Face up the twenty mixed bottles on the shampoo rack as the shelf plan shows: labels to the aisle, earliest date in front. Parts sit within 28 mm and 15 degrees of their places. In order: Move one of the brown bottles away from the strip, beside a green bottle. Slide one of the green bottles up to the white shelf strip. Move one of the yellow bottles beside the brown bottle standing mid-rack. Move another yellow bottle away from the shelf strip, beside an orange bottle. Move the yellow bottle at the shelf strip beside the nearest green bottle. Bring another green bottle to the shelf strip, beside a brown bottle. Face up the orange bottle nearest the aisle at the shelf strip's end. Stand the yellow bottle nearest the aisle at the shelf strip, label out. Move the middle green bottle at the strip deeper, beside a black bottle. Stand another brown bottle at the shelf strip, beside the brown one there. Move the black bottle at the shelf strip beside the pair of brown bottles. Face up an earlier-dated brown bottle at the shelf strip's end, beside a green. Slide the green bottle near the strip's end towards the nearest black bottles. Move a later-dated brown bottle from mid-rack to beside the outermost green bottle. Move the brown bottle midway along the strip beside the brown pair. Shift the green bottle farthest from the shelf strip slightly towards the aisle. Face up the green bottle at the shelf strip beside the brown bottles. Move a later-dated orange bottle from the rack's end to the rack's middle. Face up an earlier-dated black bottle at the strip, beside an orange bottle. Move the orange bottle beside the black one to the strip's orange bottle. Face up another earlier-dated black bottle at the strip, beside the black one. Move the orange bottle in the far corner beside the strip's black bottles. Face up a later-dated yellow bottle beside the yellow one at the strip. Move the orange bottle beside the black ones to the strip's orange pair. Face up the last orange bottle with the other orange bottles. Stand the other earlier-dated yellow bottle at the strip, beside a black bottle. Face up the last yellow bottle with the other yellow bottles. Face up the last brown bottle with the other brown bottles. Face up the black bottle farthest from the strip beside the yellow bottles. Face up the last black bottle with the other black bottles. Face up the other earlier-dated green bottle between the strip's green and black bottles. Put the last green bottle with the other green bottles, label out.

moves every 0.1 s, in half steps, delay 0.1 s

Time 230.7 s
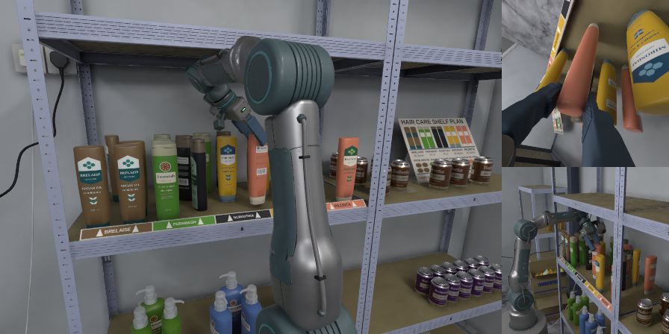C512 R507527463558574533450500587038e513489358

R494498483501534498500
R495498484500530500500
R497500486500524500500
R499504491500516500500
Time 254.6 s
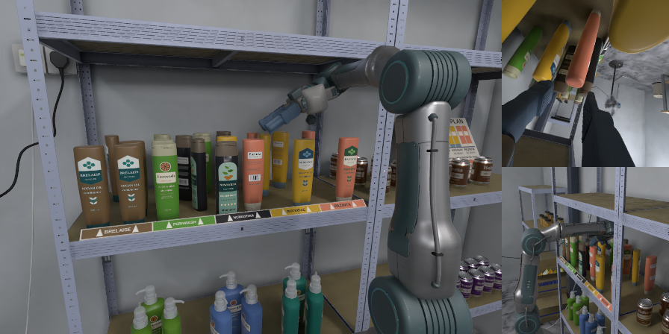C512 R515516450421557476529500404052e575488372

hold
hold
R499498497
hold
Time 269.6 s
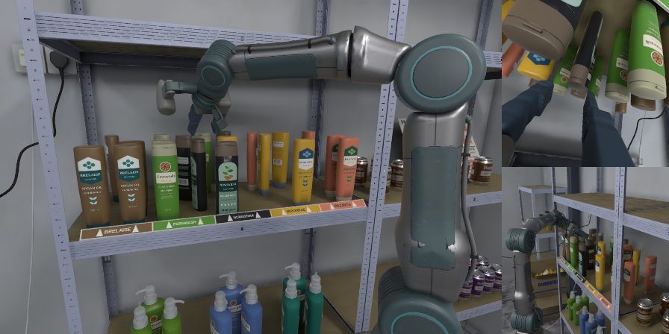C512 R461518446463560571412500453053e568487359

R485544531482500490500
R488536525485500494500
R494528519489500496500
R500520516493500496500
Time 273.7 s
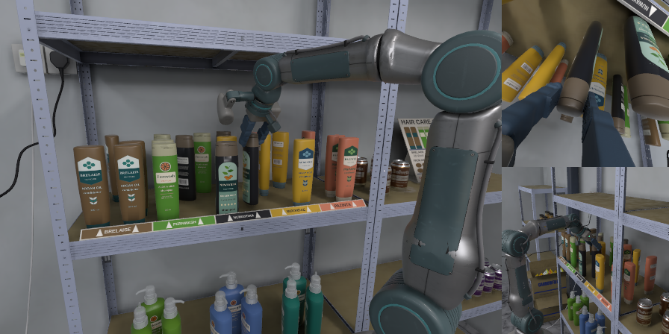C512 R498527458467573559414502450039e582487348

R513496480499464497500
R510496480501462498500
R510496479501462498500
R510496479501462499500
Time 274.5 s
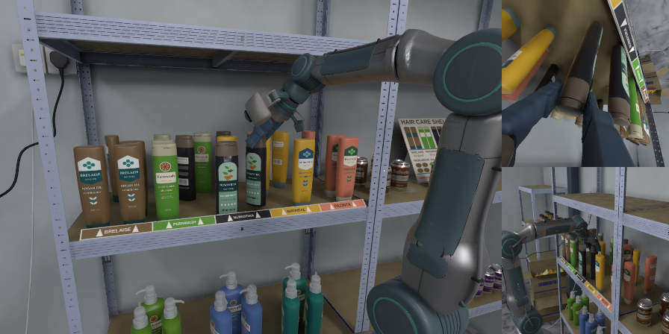C512 R502527451441574533453501412039e581488345

R509496482501464497500
R511496483499464498500
R511496482500462500500
R510496483502462501500
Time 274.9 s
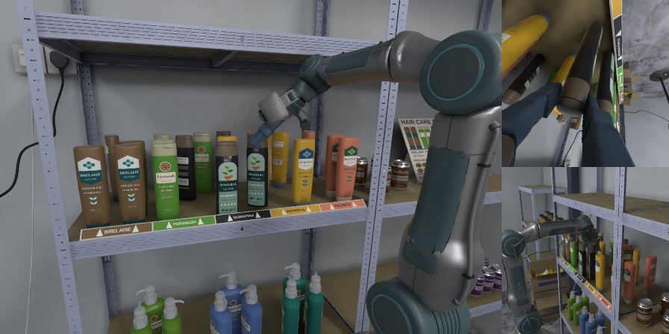C512 R504527447435574516478502402039e578487350

R507496483502462500500
R507498481500462500500
R504498482500464500500
R497496480500466500500
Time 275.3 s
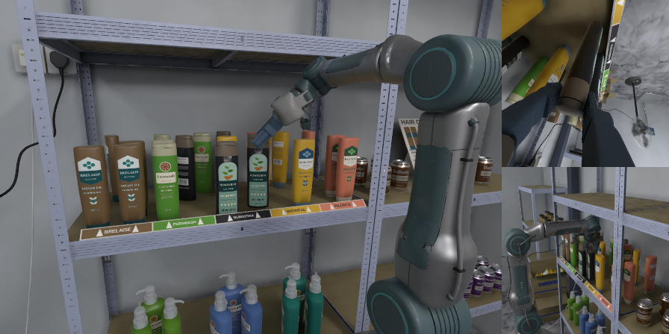C512 R505527444432574497506502400039e576487356

R491496479500470498500
R489502482500478500500
R492506484500486500500
R495508488
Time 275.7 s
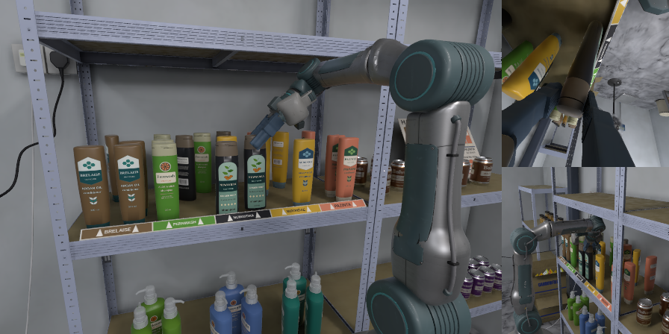C512 R503528440435574484525502403039e574487361

R498508493
R501510498
R503508499
R503504499
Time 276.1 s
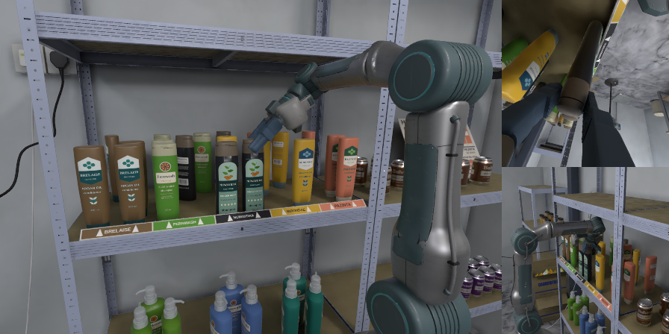C512 R502530439435574483527502404039e574487361

hold
hold
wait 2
R501500496500500500514
R502500494500500500507
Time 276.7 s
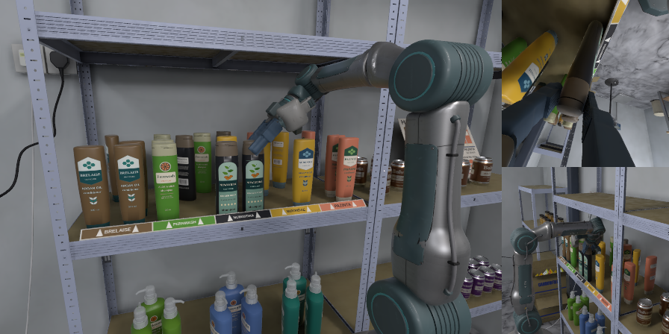C512 R503531440435574483527502404039e574487361

hold
hold
hold
hold
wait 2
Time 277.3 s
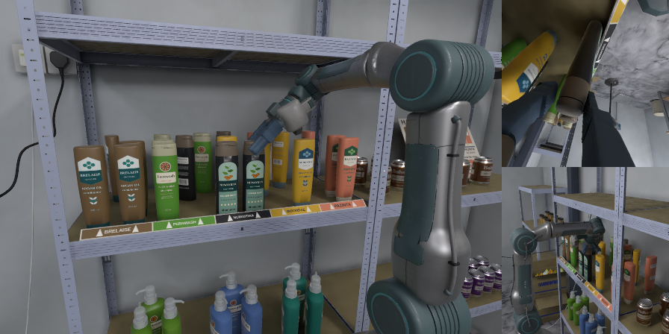C512 R503531439435574483527502404046e574487360

hold
R499498496
hold
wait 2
R514480502498500508500
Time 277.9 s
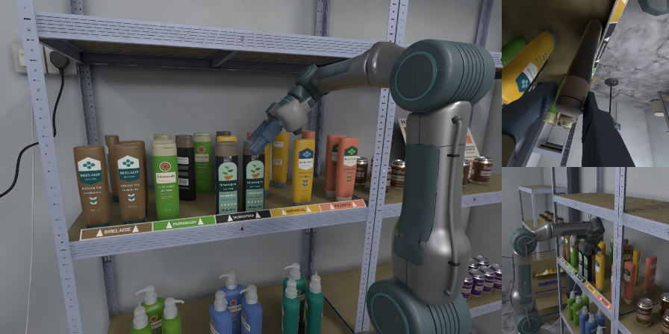C512 R502531439435574483527502404046e574487360

R527462506495498515500
R539452510494498519500
R539450508494500519500
R541450509494504519500
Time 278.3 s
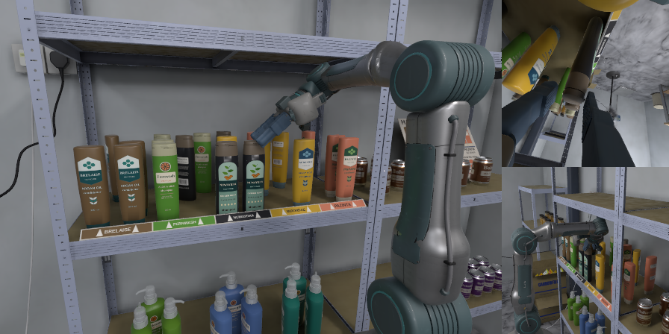C512 R509522441426565480527501404046e575487361

R542456513495508517506
R542472519497518511500
R543486524498528506500
R543494528500534502500
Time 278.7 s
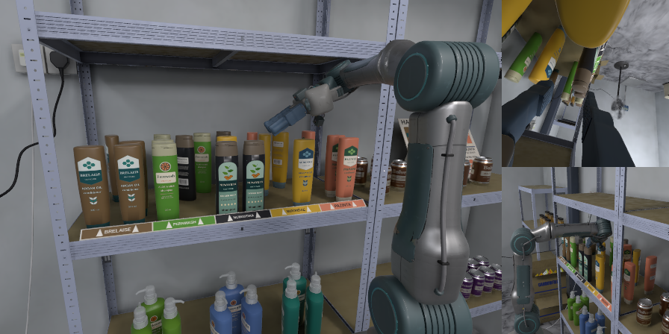C512 R518516445419557489514501401052e576487359

R543498532500538500500
R539498534500540500500
R537498535500540498500
R534498536500540498500
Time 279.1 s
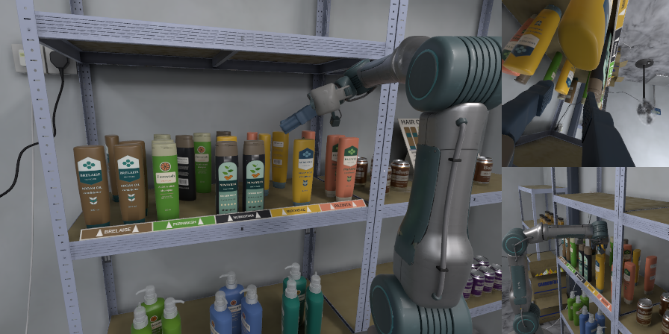C512 R527516453419557511486500401052e576487352

R529498538500540500500
R529500539502540500500
R528498544502540499500
R529498549501540497500
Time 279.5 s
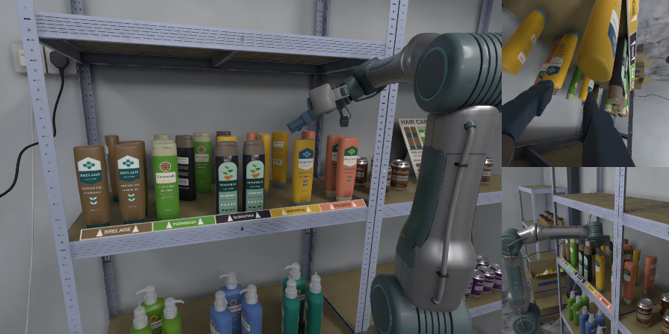C512 R533516462425557534459500409052e576487346

R530498557499540498500
R536498563500540500500
R539498568502540499500
R543496573502540499500
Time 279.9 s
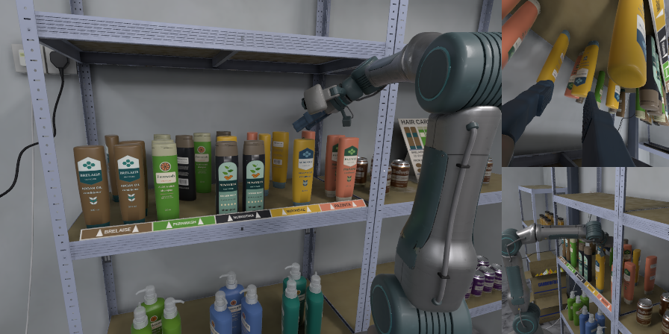C512 R541516475438558554435500424052e576487347

R543496580502540499500
R543498589503542500500
R543498596503540500500
R542498597500538500500
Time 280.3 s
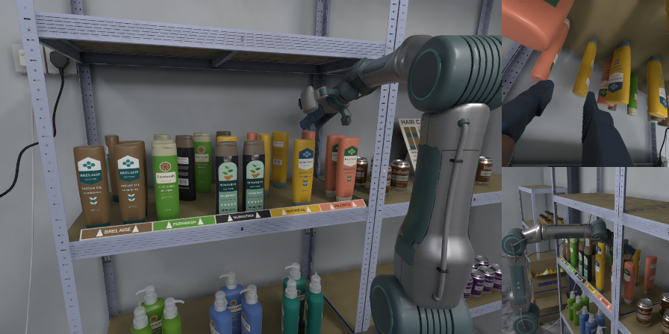C512 R550516493456557569416500446052e576487355

R541498594500534500500
R533498577503528499500
R525496556503520499500
R514496530
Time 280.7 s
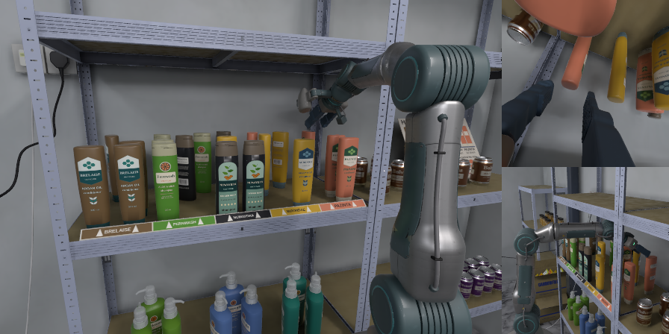C512 R557516510471557576407500464052e576488367

R505496508503504499500
hold
hold
hold
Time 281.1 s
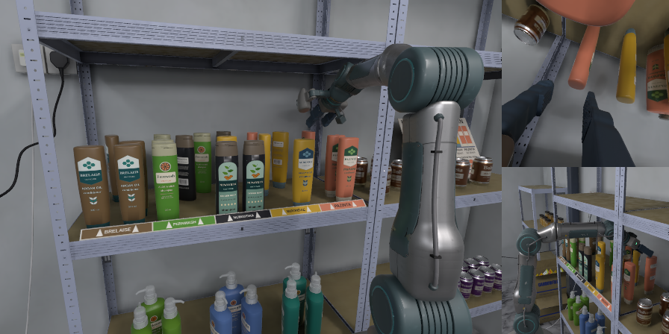C512 R558516512472557577406501466052e576488367

R498500499
hold
hold
R494516510492500499500
